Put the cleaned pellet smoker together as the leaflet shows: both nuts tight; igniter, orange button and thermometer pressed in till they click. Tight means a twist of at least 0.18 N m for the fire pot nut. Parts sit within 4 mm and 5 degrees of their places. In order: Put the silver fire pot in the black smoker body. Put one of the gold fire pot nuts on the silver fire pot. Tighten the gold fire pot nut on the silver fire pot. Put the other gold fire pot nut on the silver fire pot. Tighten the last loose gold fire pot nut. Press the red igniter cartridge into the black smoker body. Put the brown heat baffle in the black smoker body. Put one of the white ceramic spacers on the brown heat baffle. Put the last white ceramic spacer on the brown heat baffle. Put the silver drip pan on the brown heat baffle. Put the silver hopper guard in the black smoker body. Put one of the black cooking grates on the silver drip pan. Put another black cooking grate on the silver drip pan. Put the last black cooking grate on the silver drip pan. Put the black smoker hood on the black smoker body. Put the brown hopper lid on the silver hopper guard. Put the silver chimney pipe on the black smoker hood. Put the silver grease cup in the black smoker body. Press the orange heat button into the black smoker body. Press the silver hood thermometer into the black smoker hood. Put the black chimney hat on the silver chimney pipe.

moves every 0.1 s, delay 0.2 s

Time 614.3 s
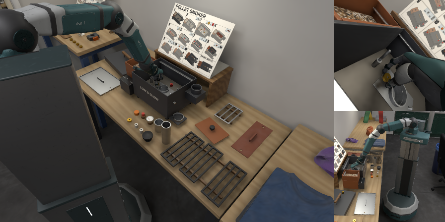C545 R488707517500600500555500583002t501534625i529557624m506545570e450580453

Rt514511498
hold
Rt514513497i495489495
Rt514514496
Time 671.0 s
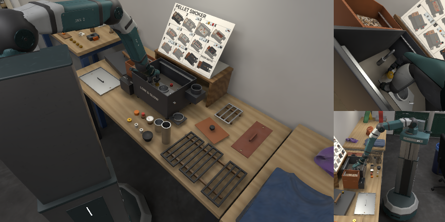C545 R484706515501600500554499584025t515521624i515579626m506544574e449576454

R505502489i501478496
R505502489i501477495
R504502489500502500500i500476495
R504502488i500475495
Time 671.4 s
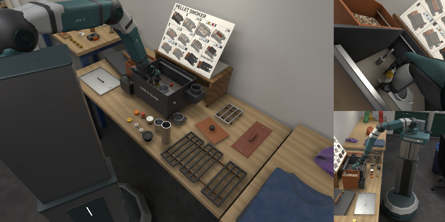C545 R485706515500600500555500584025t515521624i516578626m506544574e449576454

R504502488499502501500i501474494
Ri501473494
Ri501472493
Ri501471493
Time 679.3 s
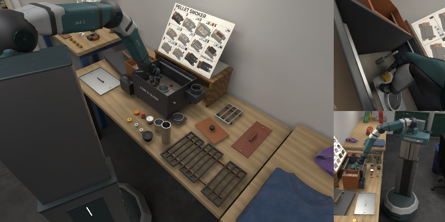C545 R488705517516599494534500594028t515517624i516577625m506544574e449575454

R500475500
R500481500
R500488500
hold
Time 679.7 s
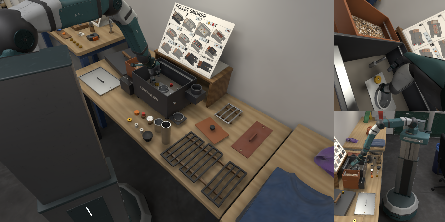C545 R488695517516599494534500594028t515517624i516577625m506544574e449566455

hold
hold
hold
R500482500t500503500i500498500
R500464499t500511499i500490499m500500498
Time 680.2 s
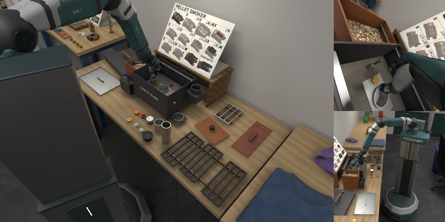C545 R488692517516599494534500594028t515517624i516577625m506544574e449563455

R496455494t500504500i500496500m500500499
R491455487500501501500t501512498i501488498m500500498
R483466475501503502500t500495501i500504501m500500501
R476482463501504503500i499504501
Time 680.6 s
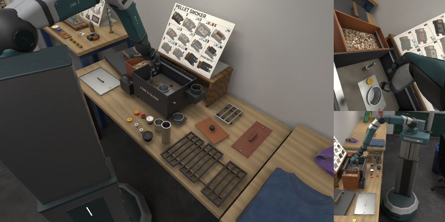C545 R487677516516599495535500594019t516524624i516571625m506544573e448545453

R472496457501505504500t499492501i499507501m500500502
R471505456501505504500
R472509456501505504500
R472510456501505504500
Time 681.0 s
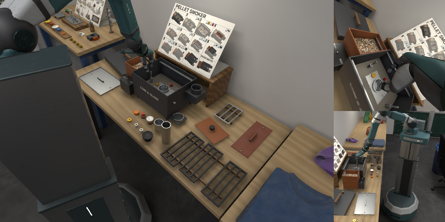C545 R477670502512599496540499592023t515520625i515573626m506543574e446535450

R472510455501505504500
R472510455501505504500
R472512456501505503500
R474516459501505503500
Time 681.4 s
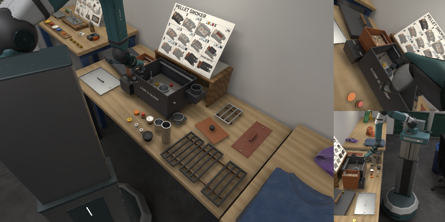C545 R463674480506600498547499588025t515519624i515574625m506543574e447534450

R478527464501504503500
R483538472501503502500
R490547483500502501500
R495551493500501501500
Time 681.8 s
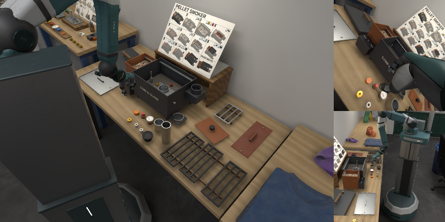C545 R452684464501600500553500585025t515519624i515574625m506543574e449548453

R498550498
R499545499
R500535499
R500525500
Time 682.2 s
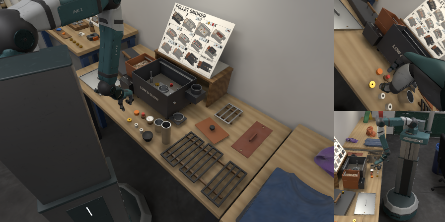C545 R450706461500600500554500584025t515519624i515574625m506543574e450570454

R500513500
hold
hold
hold
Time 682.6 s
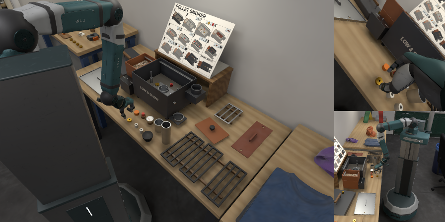C545 R450715461500600500554500584025t515519624i515574625m506543574e449577453

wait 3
R501509500
R502519500
R501521500
R501519500
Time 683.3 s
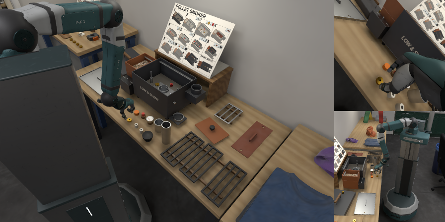C545 R450719461500600500554500584025t515519624i515574625m506543574e449581453

R500516500
R500513500
R500507500
hold
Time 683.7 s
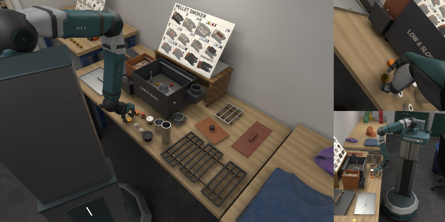C545 R450726461500600500554500584025t515519624i515574625m506543574e448588451

hold
Rt500506500i500495500
hold
hold
Rt500505500i500495500
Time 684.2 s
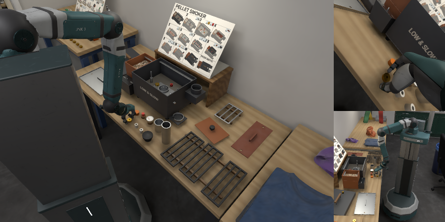C545 R450727461500600500554500584022t515522624i515572625m506543574e448588451

Rt500504500i500495500
Rt500504500i500495500
Rt500504500i500495500
Rt500502500i500495500
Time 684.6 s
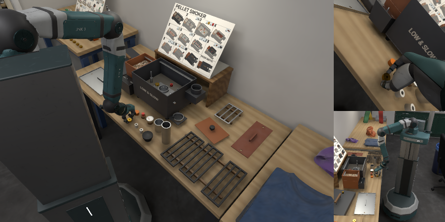C545 R450727461500600500554500584013t515528624i515566625m506543574e448588451

Rt500503499i500496499
Rt500509497i501491497m500500497
Rt501515495i502486495
Rt501516495m500500497
Rt502516496i502486496m500500497
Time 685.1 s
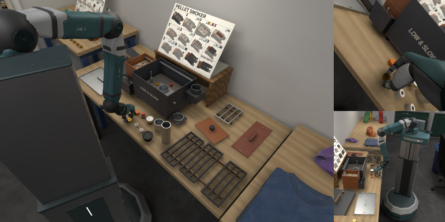C545 R450727461500600500555500584010t515529624i515564625m506544573e448588451

Rm500500497
R500496500500501500500m500500497
R500488500m500500497
R500482499
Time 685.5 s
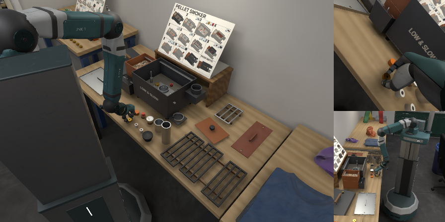C545 R450727461500600500555500584009t515530624i515564625m506544569e448587451

R500480500500500500500i503485495m500500497
R500481500
R500483500m500500497
R500488500
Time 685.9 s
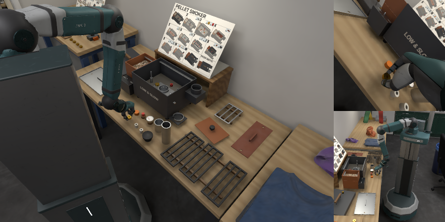C545 R450719461500600500555500583009t515530624i516564625m506544566e449580453

hold
R500499500i501485495m500501498
hold
hold
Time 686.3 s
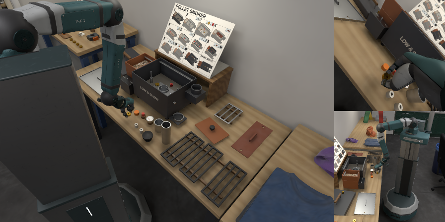C545 R450715460500600500555500583009t515530624i516564625m506544564e450577453

hold
hold
hold
R501483501
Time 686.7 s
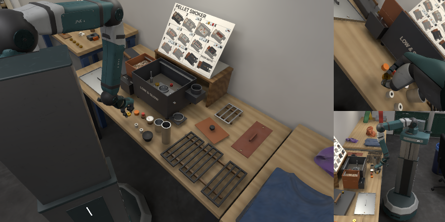C545 R450715461500600500555500583010t515530624i515563625m506545562e450577453

R503465503500501500500
R509456508
R515454513500502500500
R521456518500502500500
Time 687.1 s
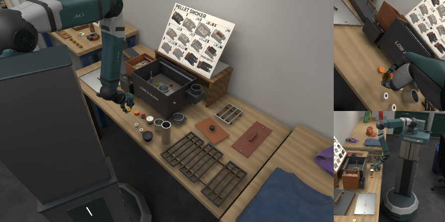C545 R451705462500600500556500583010t515530624i515563625m506545562e450569454

R525459521500502500500
R529462523500503500500
R532465524500503500500
R536470525499503500500
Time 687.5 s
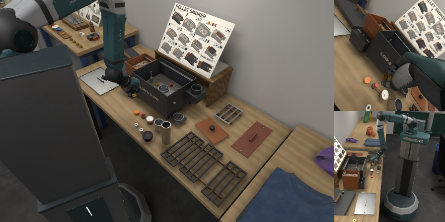C545 R463684471500600501559499581010t515530624i515563625m506545562e452544450

R539477526499504500500
R543487526500504500500
R545497526500504500500
R545508525500504500500
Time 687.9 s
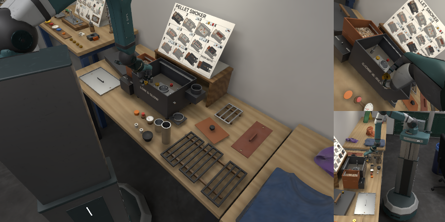C545 R477674481500600500563500578010t515530624i515563625m506545562e453535446

R544517522500504499500
R541526520500503499500
R537532517500503499500
R529537512501503499500
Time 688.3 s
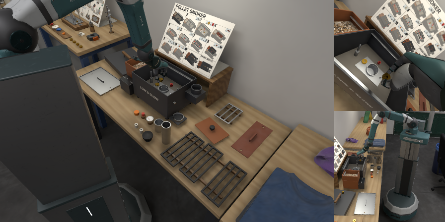C545 R499681492500600499567501574010t515530624i515563625m506545562e460547444

R520539507
R510534503
R503525501
R500513500
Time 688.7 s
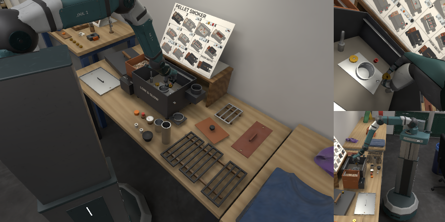C545 R508697496500600499569501572010t515530624i515563625m506545562e463566444

R499504499
hold
hold
hold
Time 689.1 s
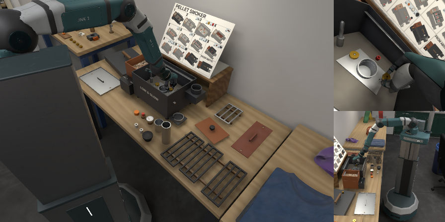C545 R508700496500600500569500572010t515530624i515563625m506545562e463569444

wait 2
R500501500
R500504500
R499506501
R499505501
R500505500
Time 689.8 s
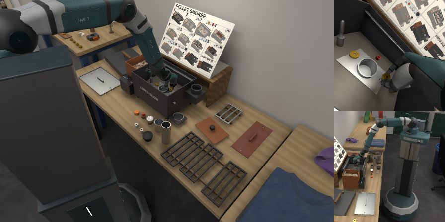C545 R508701496500600500569500572010t515530624i515563625m506545562e462571444

R500505500
R500506500
R500506500
R500505500
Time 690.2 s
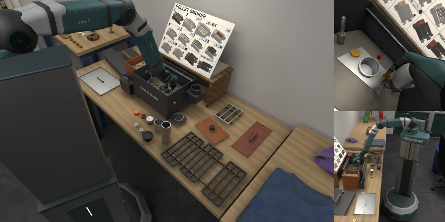C545 R508704496500600500569500572010t515530624i515563625m506545562e462573444

R500505500
R499505500
R499504500
R499503500
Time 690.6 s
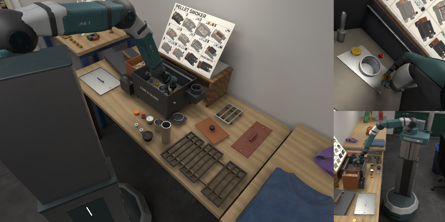C545 R508706496500600500569500572010t515530624i515563625m506545562e462575443

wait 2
R499502500t501508498i501493498
R499501500t499500500i500500501
Rt500498500i500502500
R499501500499500501500t500496500i500504500
R500501501t500493500i500506499m500500502
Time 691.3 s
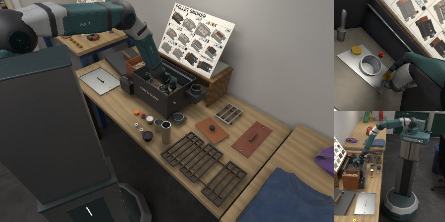C545 R508706496501600500569499572011t515529624i515564625m506545562e462576443

Ri500506500m500499507
Rt501496500i500504500m500499509
Rt501499500i500501500m500499508
Rm500500505
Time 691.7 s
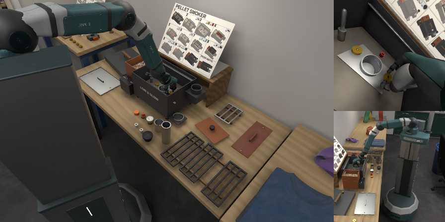C545 R508707497500600499569501572020t514523624i515571625m506544566e462576443

hold
R499499501m500500502
R495498504500499500500
R490498506500498500500
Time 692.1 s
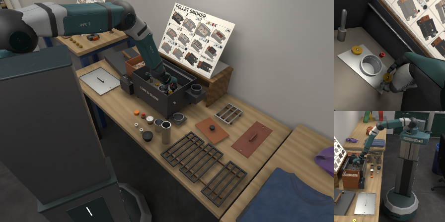C545 R508707497500600499569501572021t515522624i515572625m507543573e462576444

R485498498
R484499489
R494500490
R506500494500501500500
